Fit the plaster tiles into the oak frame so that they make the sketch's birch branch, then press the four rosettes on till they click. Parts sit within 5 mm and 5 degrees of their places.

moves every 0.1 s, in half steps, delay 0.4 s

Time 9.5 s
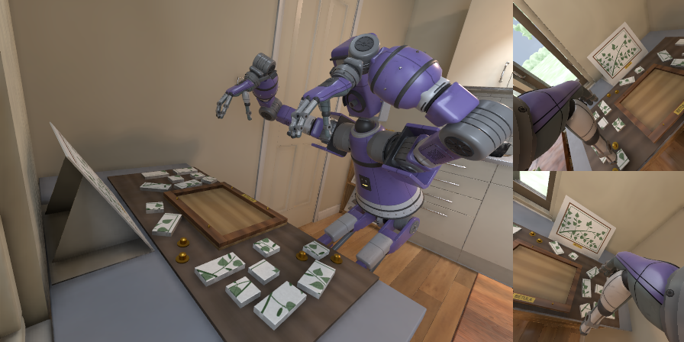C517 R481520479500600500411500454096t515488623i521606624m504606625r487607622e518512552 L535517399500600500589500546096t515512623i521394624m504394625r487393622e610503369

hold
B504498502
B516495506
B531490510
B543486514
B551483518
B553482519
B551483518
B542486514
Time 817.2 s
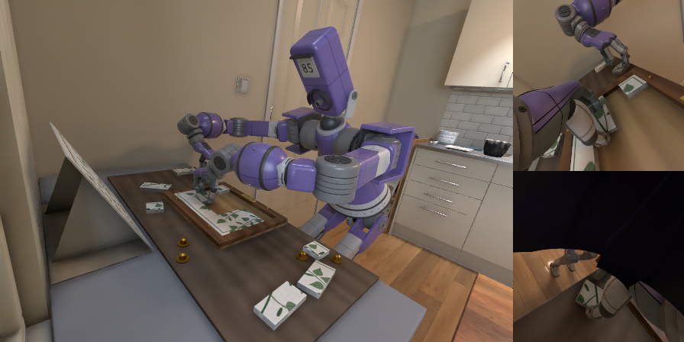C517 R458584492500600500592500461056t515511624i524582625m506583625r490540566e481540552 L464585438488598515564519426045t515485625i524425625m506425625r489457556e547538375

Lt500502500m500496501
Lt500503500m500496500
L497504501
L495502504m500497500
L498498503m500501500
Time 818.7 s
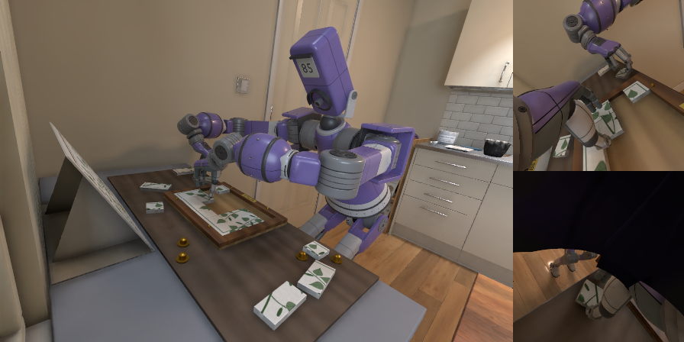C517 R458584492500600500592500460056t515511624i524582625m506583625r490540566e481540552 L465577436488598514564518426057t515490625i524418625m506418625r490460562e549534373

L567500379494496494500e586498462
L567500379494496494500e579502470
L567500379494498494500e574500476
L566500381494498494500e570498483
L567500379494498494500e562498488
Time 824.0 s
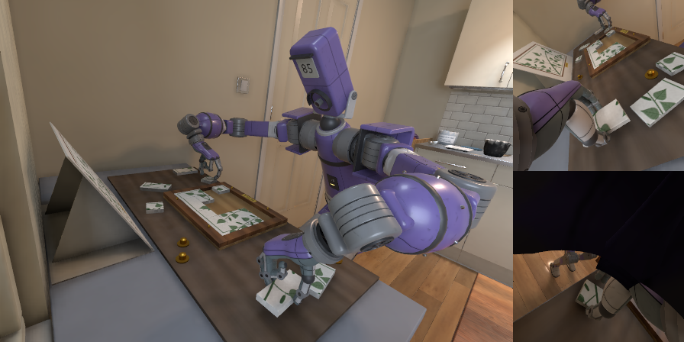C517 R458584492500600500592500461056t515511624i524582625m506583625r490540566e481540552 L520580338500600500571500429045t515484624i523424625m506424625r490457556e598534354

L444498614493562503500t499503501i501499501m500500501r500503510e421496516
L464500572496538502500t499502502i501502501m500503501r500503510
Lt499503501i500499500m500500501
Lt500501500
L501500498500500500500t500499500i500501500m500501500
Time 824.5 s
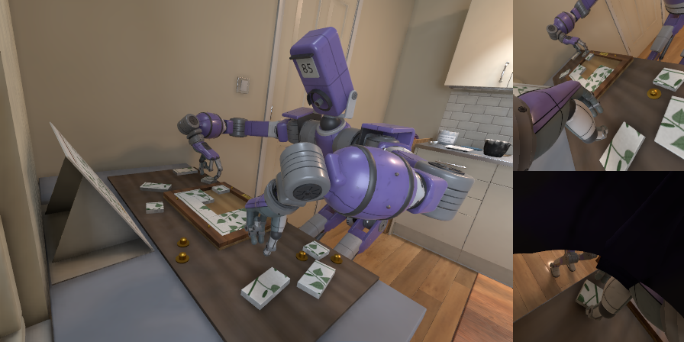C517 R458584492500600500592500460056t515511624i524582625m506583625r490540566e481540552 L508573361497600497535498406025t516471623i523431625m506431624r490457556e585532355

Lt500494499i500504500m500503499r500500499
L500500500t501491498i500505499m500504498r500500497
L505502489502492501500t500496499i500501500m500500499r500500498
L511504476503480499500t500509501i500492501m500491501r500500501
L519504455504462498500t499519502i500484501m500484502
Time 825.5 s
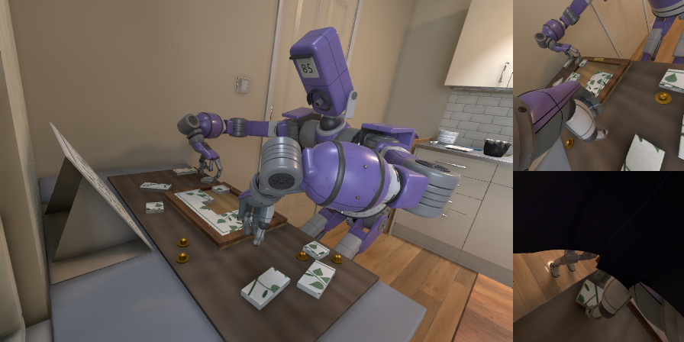C517 R458584492500600500592500460056t515511624i524582625m506583625r490540566e481540552 L506574365496600497533498406035t515477624i523426626m506426625r490460565e583532355

L511538476500480500500
L506526487500490500500
L502512494
L501506498
hold
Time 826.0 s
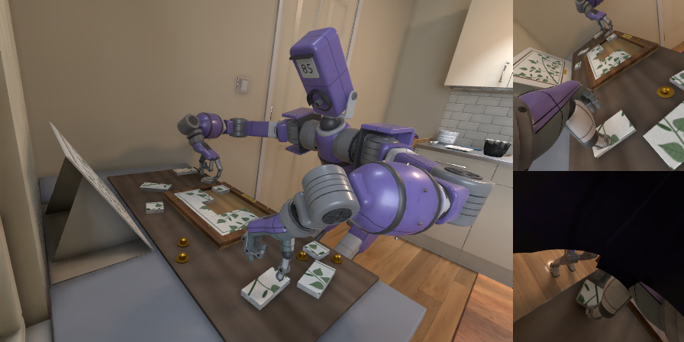C517 R458584492500600500592500460056t515511624i524582625m506583625r490540566e481540552 L513580349500600500572500431056t515489624i523417625m506417625r490460566e597534354

hold
hold
L500506500
L501516498501498498500
L501518498
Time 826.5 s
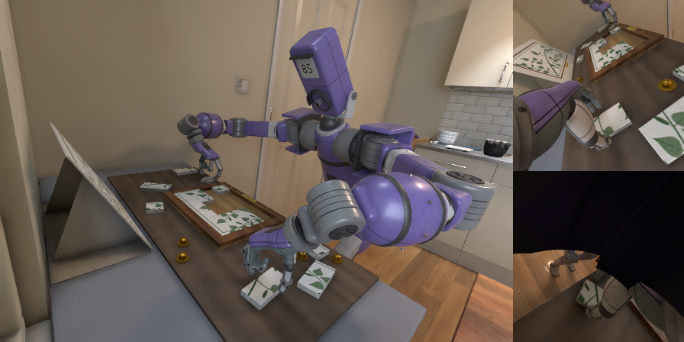C517 R458584492500600500592500460056t515511624i524582625m506583625r490540566e481540552 L514584347500600500575500434057t515489624i523417625m506417625r490460566e598535354

L500516500500500500500
L500512500
L500506500
hold
Lt500497500i500503500m500503500
Lt500491500i500509500m500508500
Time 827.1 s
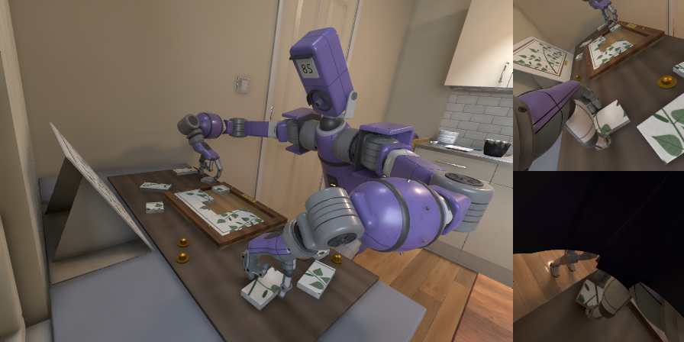C517 R458584492500600500592500461056t515511624i524582625m506583625r490540566e481540552 L514588347500600500576500434057t515489624i523417625m506417625r490460566e598536354

Lt500488500i500512500m500512500
Lt500489500i500512500m500512500
Lt500498500i500500499m500500499
L500502500t501492498i500500499m500500498r500500498
Lt501486498i499502499m500502498r500500497
Lt501488498i499504500m500505499r500500497
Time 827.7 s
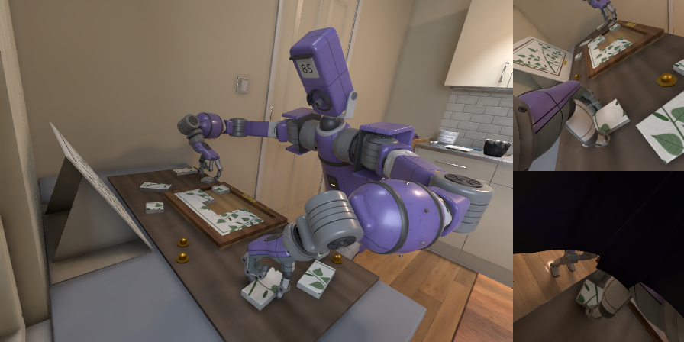C517 R458584492500600500592500460056t515511624i524582625m506583625r490540566e481540552 L514588347500600500575500434046t515484625i524424625m506423626r490460566e598537354

L500498500t501489499i499507500m500507499r500500497
L500492500r500500497
L500486500i500507499r500500497
L500478500t500488498i500506499r500499497
L500472500
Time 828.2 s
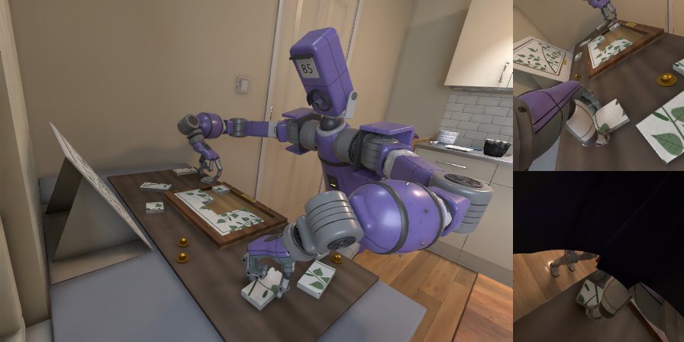C517 R458584492500600500592500461056t515511624i524582625m506583625r490540566e481540552 L514588347500600500575500434045t515483624i523423625m506423625r490460563e598537354

L500472500r500499497
L500480500
L500490500
Lt501488498r500499499
hold
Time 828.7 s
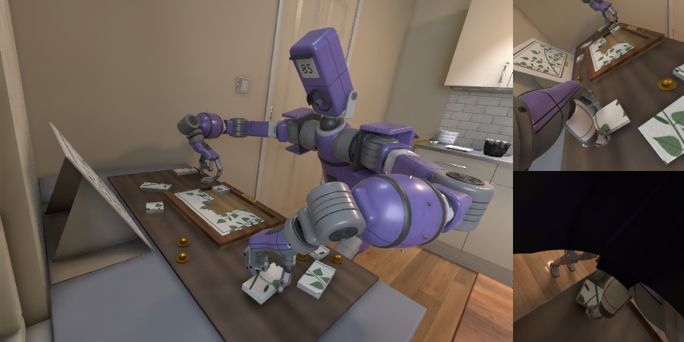C517 R458584492500600500592500461056t515511624i524582625m506583625r490540566e481540552 L514584347500600500575500434045t515484624i524424625m506424625r490459559e598535354

hold
hold
L492480516500510500500
L483462534499522502500e480484502
L471462560496536502500e463482502
L463472581496550502500e446488506
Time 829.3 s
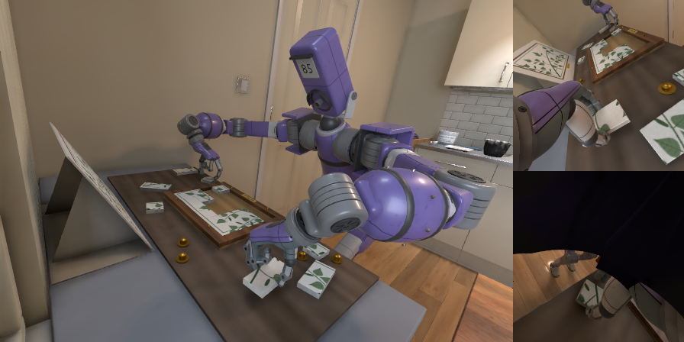C517 R458584492500600500592500461056t515511624i524582625m506583625r490540566e481540552 L514581347500600500575500434045t515484624i524424625m507424625r490457556e598535354

L452484602493564503500e421496512
L444490618493574503500e402496520
L441498626492578502500e392496531
L440500623490576501500e387496544
L440500623490576501500e380492558
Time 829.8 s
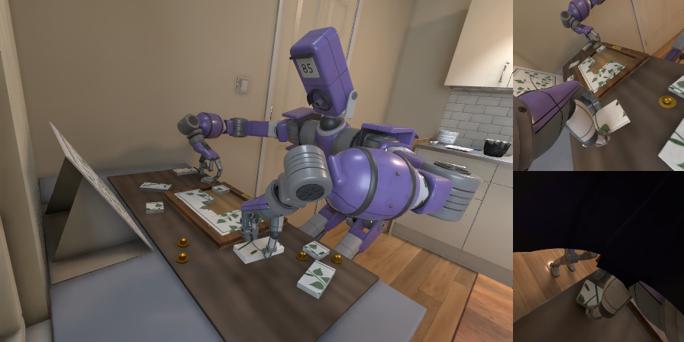C517 R458584492500600500592500461056t515511624i524582625m506583625r490540566e481540552 L507574361498600498552499414045t515484624i524424625m507424625r490457556e590532354

L443500623491576499500e377488574
L446502618489572498500e384486585
L447504613488568500500
L454506599488560500500t502488498r500499500
L463512583491550499500
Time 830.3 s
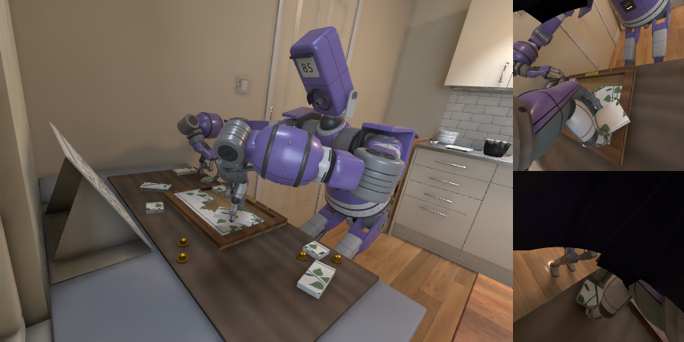C517 R458584492500600500592500461056t515511624i524582625m506583625r490540566e481539552 L491573394493599493483492402045t515484624i524424625m507424625r490457556e561530364

L473520561494536498500
L481524540496524500500
L489518521497514501500
L494512510497508501500
L497512505
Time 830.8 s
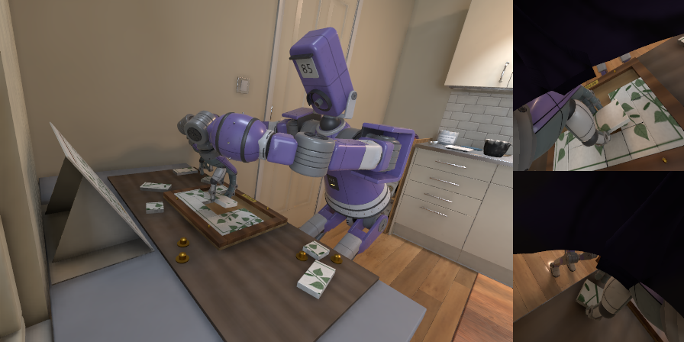C517 R458584492500600500592500461056t515511624i524582625m506583625r490540566e481540552 L479576421489599489433484427045t516484624i524424625m507424625r490457556e535529389

L499516502
hold
L501504498
L500500500
hold
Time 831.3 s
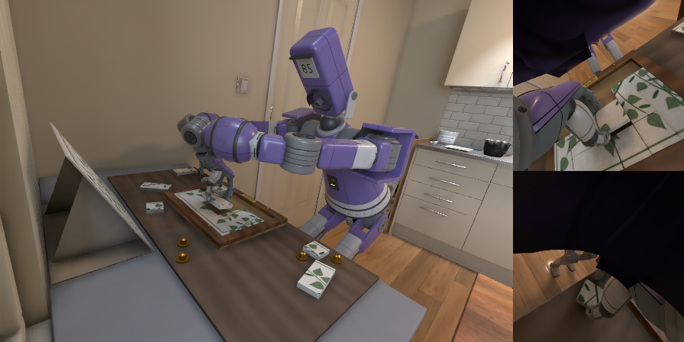C517 R458584492500600500592500461056t515511624i524582625m506583625r490540566e481540552 L476580425489599487426483435045t516484624i524424625m507424625r490457556e530530397

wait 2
L499500502500502500500
L499502502500504500500
L501504503
L502506501e500496500
L500508500t500488499
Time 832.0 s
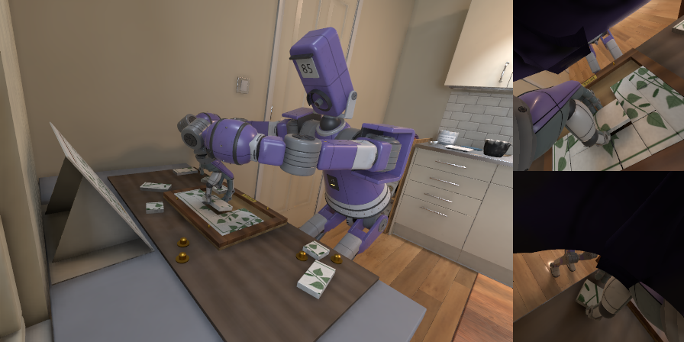C517 R458584492500600500592500461056t515511624i524582625m506583625r490540566e481540552 L476581425489599487426483434045t516484624i524424625m507424625r490457556e530531397

L498510499
L500514500
L500512500
hold
L500502500
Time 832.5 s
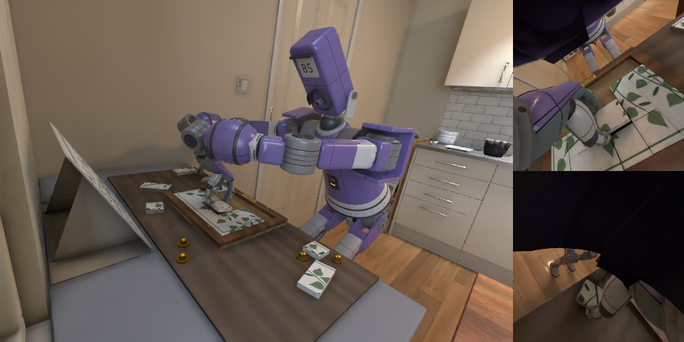C517 R458584492500600500592500460056t515511624i524582625m506583625r490540566e481540552 L476583425488599488425483436045t516484624i524424625m507424625r490457556e530531398

hold
hold
hold
hold
Lt500491499i499504499m500504499
L498502499t500497500i500501500m500501500
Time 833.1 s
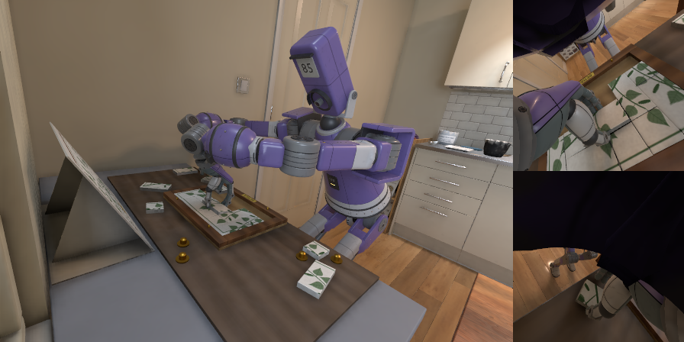C517 R458584492500600500592500461056t515511624i524582625m506583625r490540566e481540552 L476585425488599488425483436045t516484625i524424625m507424625r490457556e530532398

Lt500501500i500499500m500499500
Li500499500m500499500
Lt500502500i500498500m500498500
Lt500503500i500498500m500498500
Lt500504500i500497500m500497500
Lt500504500i500498500m500498500
Lt500503500
